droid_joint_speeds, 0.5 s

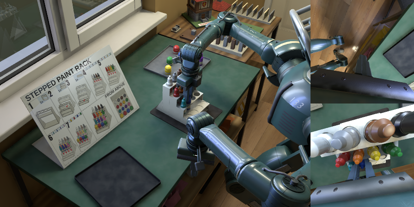R joints 98 56 -91 115 96 -92 99, 412 -226 863, 0 1 -100, -65 -76 -1, 16. L joints 113 42 -107 108 -74 84 -43, 429 163 883, 0 0 -100, 96 -27 0, 0. Torso joints 252. Base. Camera 564 838 1766, -1 -75 -66, -100 2 0

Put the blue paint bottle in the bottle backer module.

[0.00, 0.00, 0.00, 0.00, 0.00, 0.00, 0.00, 0.71, 0.00, 0.00, 0.00, 0.00, 0.00, 0.00, 0.00, 1.00, 0.000, 0.000, 0.000, 0.000]
